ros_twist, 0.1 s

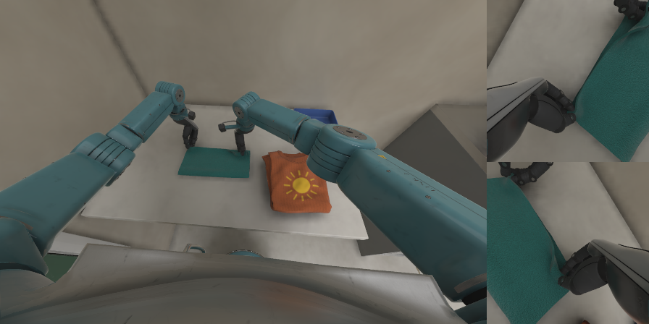R 525 43 872, -43 -13 -89, 85 27 -45, 1, tips 16 41 123, 22 56 125, 4 57 124. L 537 271 873, -59 16 -79, -77 21 61, 0, tips 15 -45 121, 21 -57 124, 5 -54 123. Base. Head 5 56. Camera 122 6 1401, 56 4 -83, 8 -100 0

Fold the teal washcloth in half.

right_twist: {linear: {x: 0.003, y: 0.001, z: -0.013}, angular: {x: 0.00, y: 0.00, z: 0.00}}
right_gripper: {position: 0.000}
right_thumb: {thumb_x: 0.000, thumb_y: 0.000, thumb_z: 0.000}
right_index: {index_x: 0.000, index_y: 0.000, index_z: 0.000}
right_middle: {middle_x: 0.000, middle_y: 0.000, middle_z: 0.000}
left_twist: {linear: {x: 0.022, y: 0.002, z: -0.014}, angular: {x: -0.04, y: -0.07, z: 0.00}}
left_gripper: {position: 0.000}
left_thumb: {thumb_x: 0.000, thumb_y: 0.000, thumb_z: 0.000}
left_index: {index_x: 0.000, index_y: 0.000, index_z: 0.000}
left_middle: {middle_x: 0.000, middle_y: 0.000, middle_z: 0.000}
cmd_vel: {linear: {x: 0.000, y: 0.000}, angular: {z: 0.00}}
head: {pan: 0.00, tilt: 0.00}
